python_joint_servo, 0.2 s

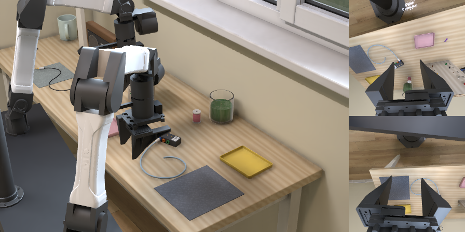R joints 45 22 89 70 90 46, 272 -42 171, -1 -1 -100, 1 100 -1, 75. L joints 9 14 91 72 89 9, 359 243 204, 5 -3 -100, 0 100 -3, 66. Camera -184 -1215 1008, 39 77 -51, 89 -45 -1
right.servo_j([0.787, 0.375, 1.558, 1.225, 1.569, 0.797])
right.gripper.move(0.075)
left.servo_j([0.156, 0.242, 1.594, 1.256, 1.553, 0.160])
left.gripper.move(0.066)

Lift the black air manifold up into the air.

left.servo_j([0.160, 0.243, 1.595, 1.231, 1.551, 0.131])
left.gripper.move(0.054)
